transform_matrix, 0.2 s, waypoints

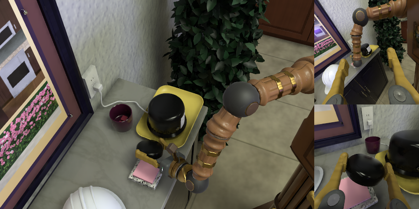R 585 -315 91, 41 -88 -23, -88 -32 -35, 92. L 350 70 300, 7 -99 -11, -99 -6 -13, 100. Camera 715 227 1080, -18 -57 -80, -94 35 -4
right matrix: -0.241 -0.879 0.411 0.585 -0.346 -0.318 -0.883 -0.315 0.907 -0.354 -0.227 0.091; gripper: 0.092
left matrix: -0.123 -0.990 0.072 0.350 -0.117 -0.058 -0.991 0.070 0.986 -0.130 -0.109 0.300; gripper: 0.100

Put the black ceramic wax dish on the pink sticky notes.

right matrix: -0.284 -0.760 0.585 0.596 -0.372 -0.475 -0.798 -0.291 0.884 -0.444 -0.148 0.109; gripper: 0.084
left matrix: -0.122 -0.990 0.074 0.350 -0.118 -0.059 -0.991 0.071 0.985 -0.130 -0.110 0.300
